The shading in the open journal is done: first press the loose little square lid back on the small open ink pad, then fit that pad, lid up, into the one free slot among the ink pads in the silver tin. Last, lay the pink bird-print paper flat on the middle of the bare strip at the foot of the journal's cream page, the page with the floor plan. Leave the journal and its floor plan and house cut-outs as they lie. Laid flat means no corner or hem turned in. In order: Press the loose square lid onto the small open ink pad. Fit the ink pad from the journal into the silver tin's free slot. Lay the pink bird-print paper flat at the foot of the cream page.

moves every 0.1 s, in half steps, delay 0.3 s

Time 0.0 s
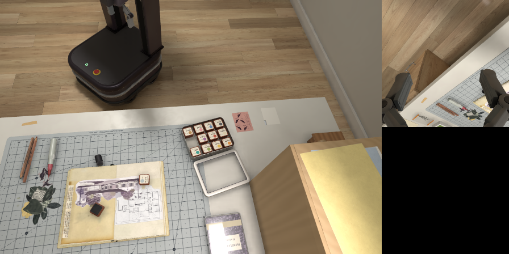C562 R455624402500600500578500438070e443575425

hold
R502500490498490500500
R504500476496474499500
R505500462496456501500
R506500450494442500500
R508500442491436502500
R509500440491434502500
R508498442493434504500
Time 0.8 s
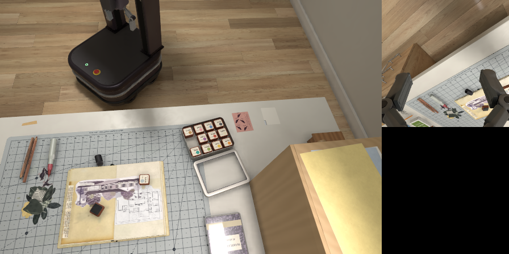C562 R456624396500600497591499458070e444575422

R508498442492434506500
R510498443490434506500
R510500443490434506500
R508498444492436506500
R508498442492436508500
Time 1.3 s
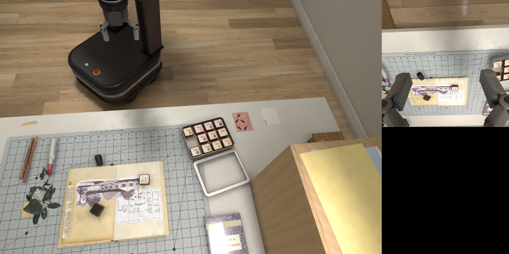C562 R458624382500600491599501512070e447575409

R509498440489434510500
R508498442489434510500
R508498442491434510500
R508496442491436512500
R510496443490436514500
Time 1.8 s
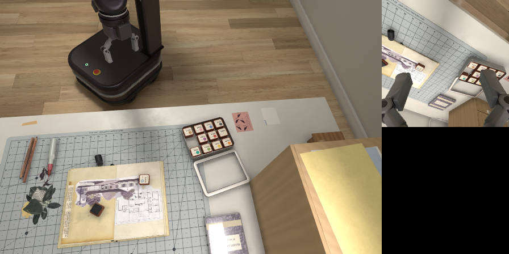C562 R461624365502598483570511571070e449575398

R510496445490436514500
R508496442490436514500
R508496442490436516500
R508496442489436518500
R508496442489436518500
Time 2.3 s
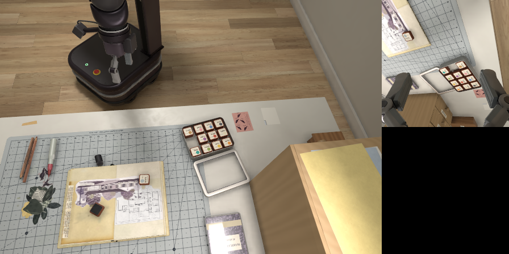C562 R464623349503597476516523596070e452575386

R508496442489436518500
R508496442491438520500
R508496442491438520500
R510494443489438520500
R508494444488438522500
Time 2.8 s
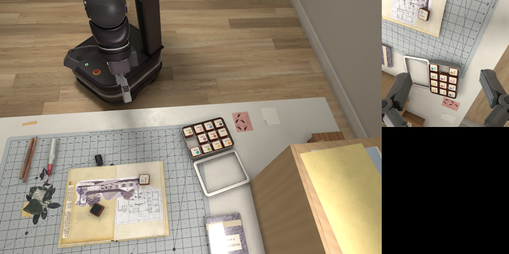C562 R466622334503595469455529584070e454575374

R508494442490438524500
R510494443490440524500
R510494443490440524500
R507494446490442524500
R506494450490448522500
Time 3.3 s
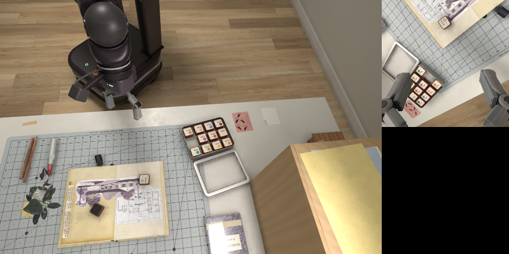C562 R469621318504592462412521543070e457575362

R506494458491456520500
R506496468494466515500
R503496480496478509500
R500498492
hold
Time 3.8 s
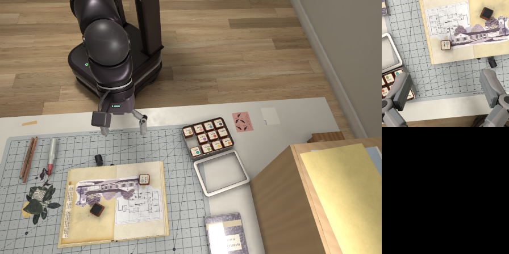C562 R471619305505590456400503496070e459575351

hold
hold
R500506500
R500516500e502516500
R500526500e502526500
R500536500e500536500
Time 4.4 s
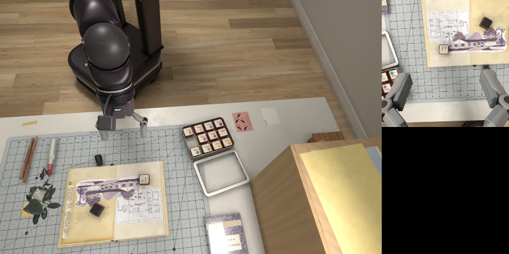C562 R471619303505589455401500489070e459575349

R500544500e500542498
R500554500e501544496
R500558500e502544492
R500558500e501544494
R500554500e500544498
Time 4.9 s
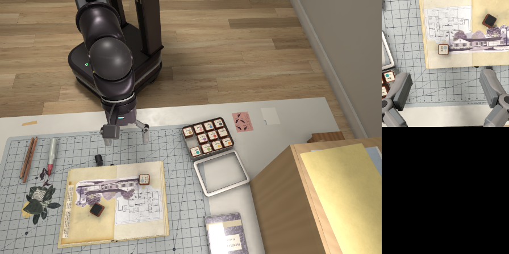C562 R471627303505589456401500489070e459583349

R500556500e500544498
R498556500e500544498
R498554500e500544498
R500554500e500544500
R500554500e502544500
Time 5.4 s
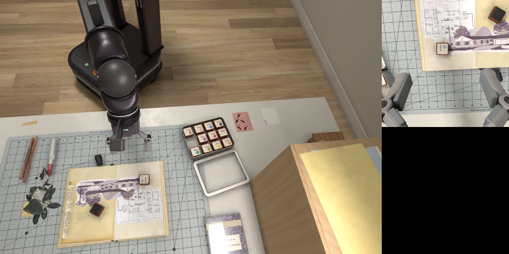C562 R471641303505590457401500489070e459596348

R500556500e502544499
R500554500e500544498
R500554500e500544498
R500554500e500544498
R500554500e500544498
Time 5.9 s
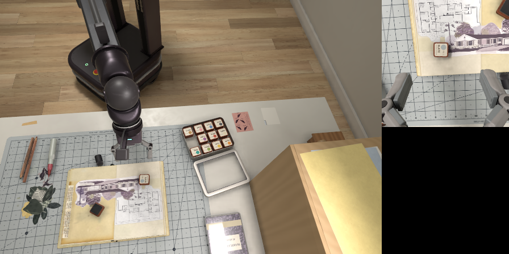C562 R471653303505590457401500489070e459608348

R500556500e500544498
R500554500e500544498
R500552500e500544500
R500546500e500544502
R500536500e501538504
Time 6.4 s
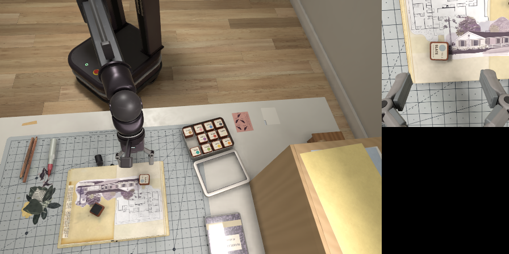C562 R471665303505590457401500489070e459621348

R500522500e500524502
hold
hold
hold
hold
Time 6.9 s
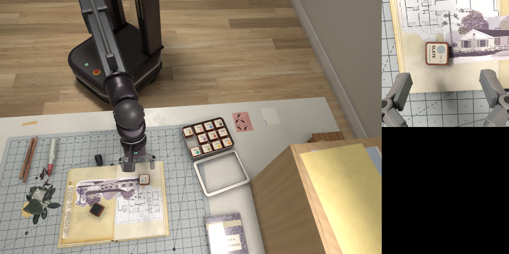C562 R471675303505589455401500489070e459631349

R513500481500506502478
R524500463500512502500
R520502470500510500500
R507500489500504500500
hold
hold
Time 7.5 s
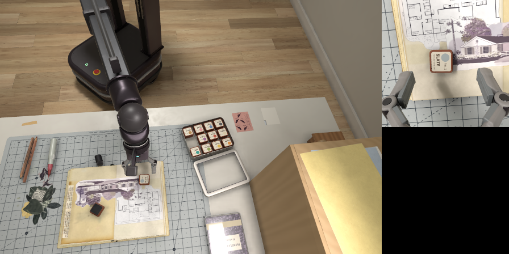C562 R473675301503589455400500492065e463631345

hold
hold
R500504500
R500518500e500518500
R500532500e500532500
R500538500e500536500
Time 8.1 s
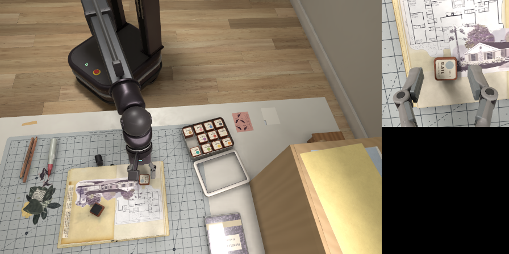C562 R475675298502589455400500495048e464631344

R500530500e500530498
hold
hold
hold
R500500500
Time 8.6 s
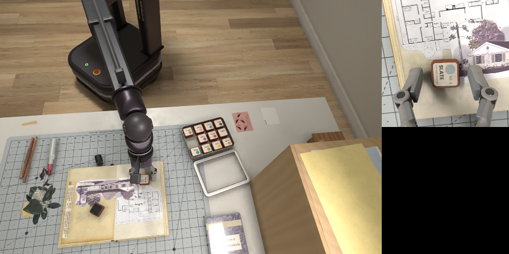C562 R475682298502589455400500495048e464638344

R500502500
hold
R500502500
hold
hold
R500500500500500500460
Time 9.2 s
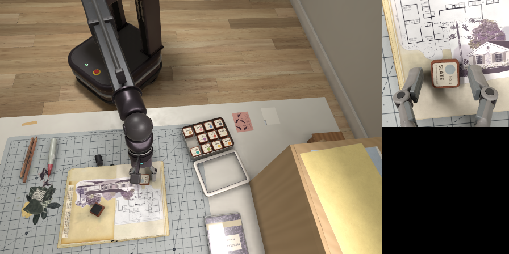C562 R475682298502589455400500495048e464639344

R500500500500500500460
R500500500500500500460
R500500500500500500460
R500500500500500500468
hold
hold
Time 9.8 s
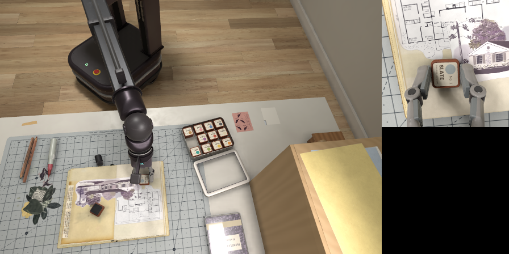C562 R475682298502589455400500495032e464639344

hold
hold
R500490500e500490498
R500474500e500474498
R500458500e500462500
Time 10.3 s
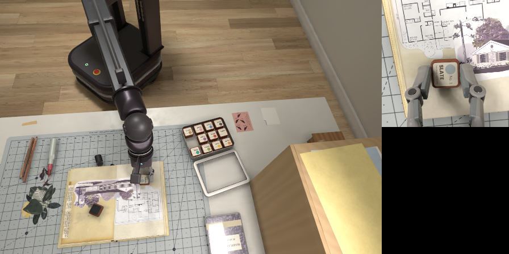C562 R475682298502589455400500495031e464639344

R500450500e500456500
R500452500e500454500
R500464500e500464498
R500482500e500482498
hold
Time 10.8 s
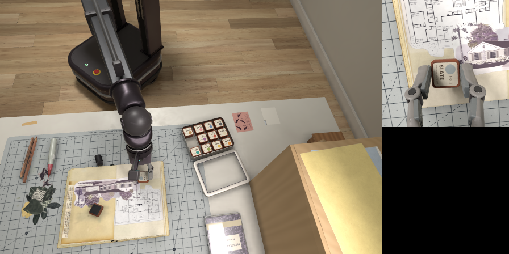C562 R475675298502589455400500495031e464631344

hold
hold
hold
R462500478500518500500
R426500459500534500500
R409500450500540498500
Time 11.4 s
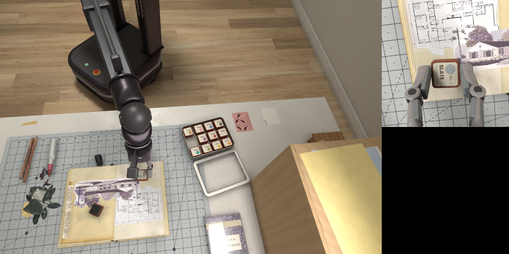C562 R475670298502589455400500495031e464627344

R409500452500542500500
R413500453500542500500
R416500456500540500500
R449500473500524500500
R482500491
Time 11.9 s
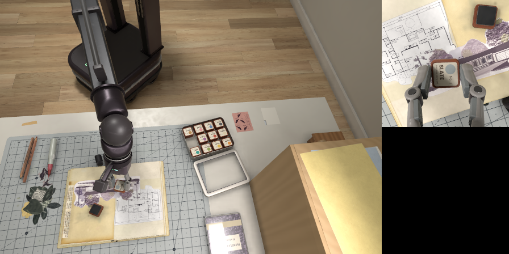C562 R460670290492589456402500519031e454627334

hold
R501500502500500502500
R502500500
hold
hold
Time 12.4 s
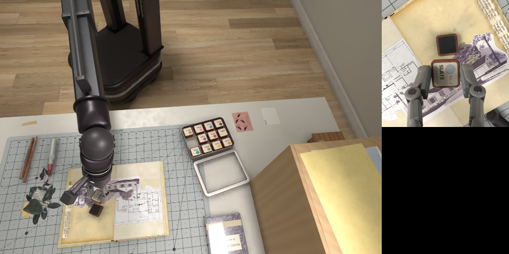C562 R446670283482590459409500541031e447627327

hold
R491498485500496498500
R483498471500490498500
R480500466500488500500
R481500468500490500500
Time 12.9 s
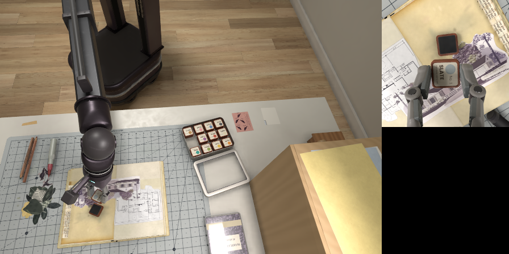C562 R446670283481589459409500541031e448627327

R488500481500494500500
R496500493
hold
hold
R500502500
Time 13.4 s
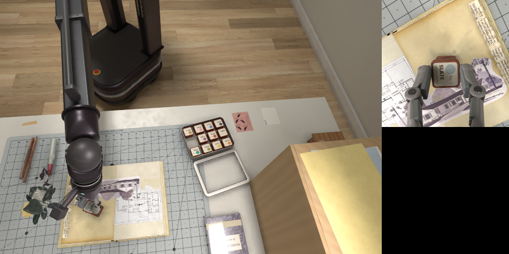C562 R442670275485590458406500533031e442626320

R500510500e500512502
R500526500e500526502
R500542500e498538500
R500548500e498544500
R500544500e500544502
R500530500e500532502
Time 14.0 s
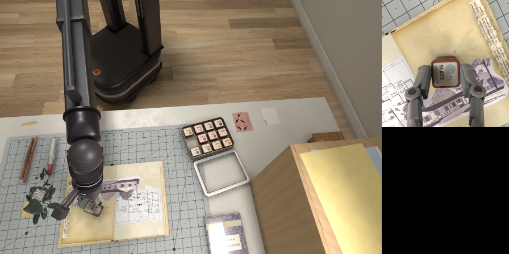C562 R442673275485590458406500533031e442629321

R500512500e500514502
Re500502502
hold
hold
hold
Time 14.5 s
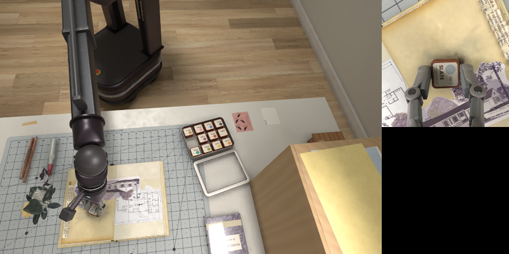C562 R442681275485589457406500533031e442638321

R500508500
hold
hold
R500508498
hold
hold
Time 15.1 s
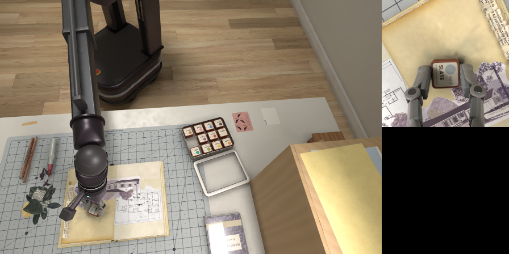C562 R442681275485589457406500533031e442638321

hold
R500508498
hold
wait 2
R500508498502500499510
R500508498502500499507
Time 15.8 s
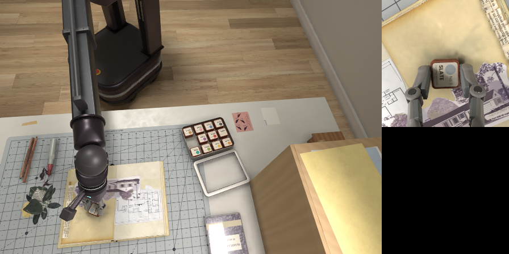C562 R442682276485589457406500533031e443639321

hold
hold
hold
hold
hold
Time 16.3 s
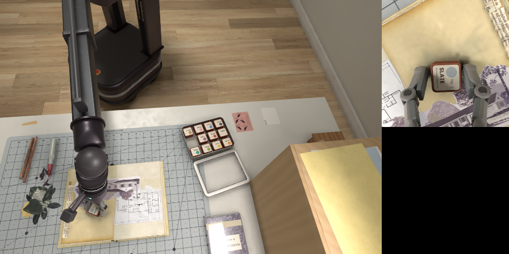C562 R442683275486589458406500533038e442639321

hold
R500494500
R500486500e500488500
R500484500e500486500
hold
hold
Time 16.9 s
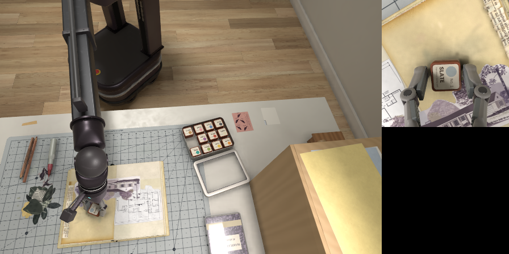C562 R442682275486590458406500533038e442638321

R500500500500500500462
hold
hold
hold
hold
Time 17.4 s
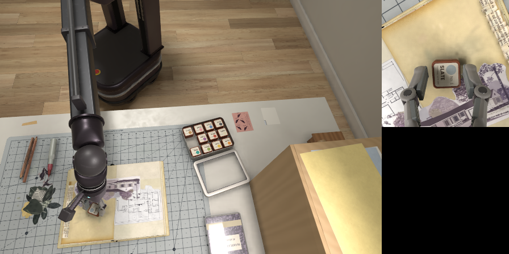C562 R442680275486590458406500533038e442637321

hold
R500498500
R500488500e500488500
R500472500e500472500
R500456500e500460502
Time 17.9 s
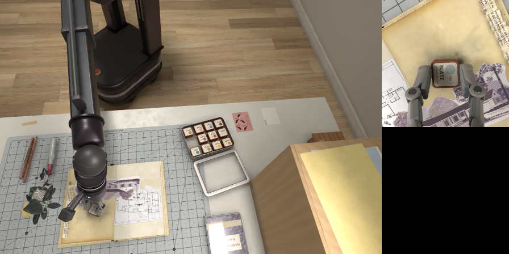C562 R442680275486590458406501533031e442637321

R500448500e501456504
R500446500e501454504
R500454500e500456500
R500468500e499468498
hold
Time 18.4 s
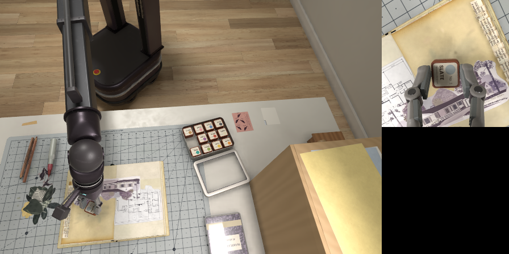C562 R442672275486589457406500533032e442629321

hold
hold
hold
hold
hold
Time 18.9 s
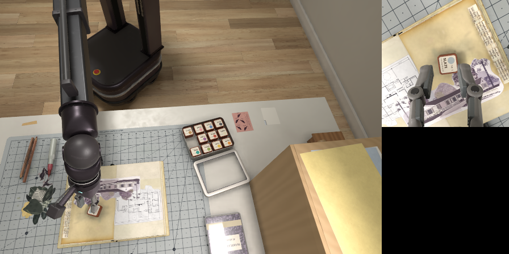C562 R442666275486590458406500533027e442622321

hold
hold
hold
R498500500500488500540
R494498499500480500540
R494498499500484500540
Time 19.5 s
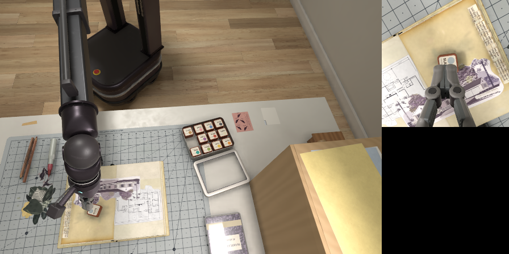C562 R442666275486590458406501533000e442622321

R498500500500494500540
R500500500500500500534
R500500500
hold
hold
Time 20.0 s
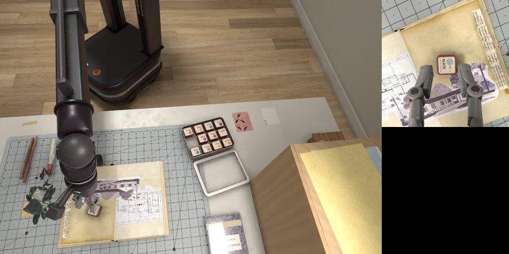C562 R441666275490590457403500523027e440622321

R500502500
R500510500e500512500
R500526500e500526500
R500542500e500538498
R500552500e500544498
R500552500e499546496
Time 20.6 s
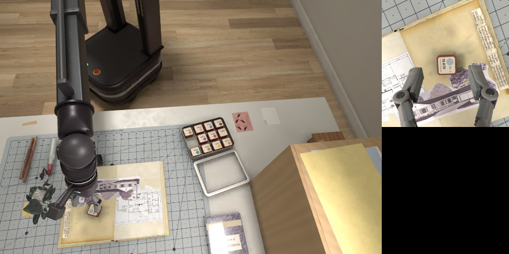C562 R441666275490590457403500524048e440623321

R500548500e500544500
R500536500e501538502
Re501518502
hold
hold
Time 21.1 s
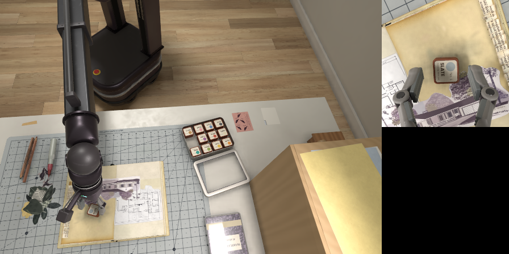C562 R441679275490590457403500524048e440635321

R500500500500500500460
R500500500500500500460
R498500500500500500460
R498500500500500500461
hold
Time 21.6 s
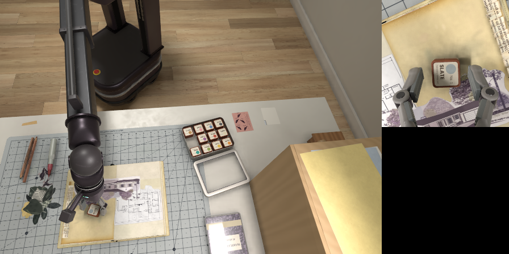C562 R441681275490590457403500524047e440637321

hold
hold
hold
R500496500
R500484500e502484500
R500466500e502468500
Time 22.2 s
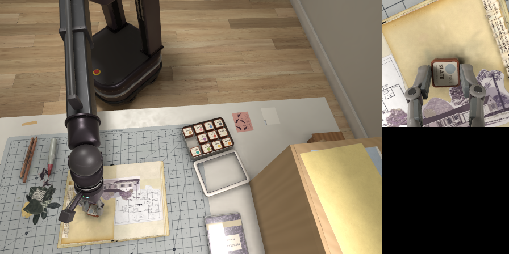C562 R441681275490590457403500524031e440637321

R500450500e501458502
R500446500e501454504
R500448500e501454502
R500458500e500456498
R500474500e500472498
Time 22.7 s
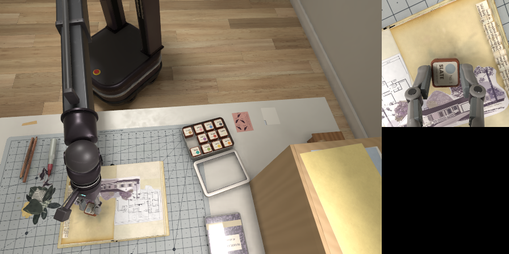C562 R441675275490589456403500524031e440631321

hold
hold
hold
hold
R520500518500494500500
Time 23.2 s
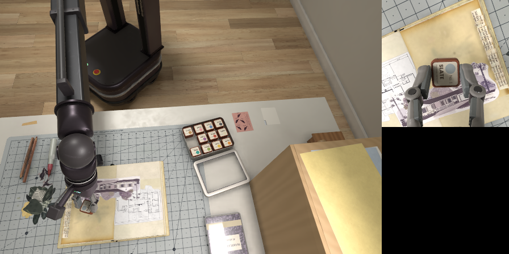C562 R441666275490590457403500524031e440622321

R542500539500488500500
R563498559500484502500
R575498571500482500500
R578500573500480500500
R580500574500480500500
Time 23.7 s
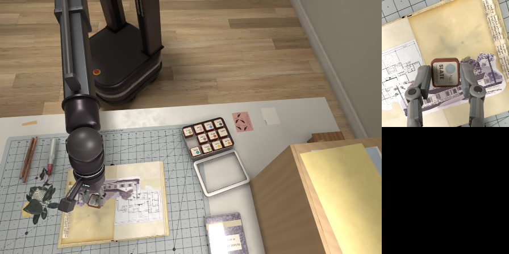C562 R447666281492589456402500518031e443622325

R578500573500480500500
R580500574500480500500
R580500574500480500500
R578500573500480500500
R578500573500480498500
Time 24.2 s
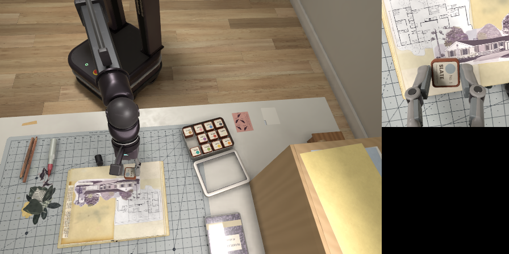C562 R469666301500589455400500500031e458622344

R578500573500480498500
R578500575500480500500
R578500573500482500500
R574500568500482500500
R563500559500484500500
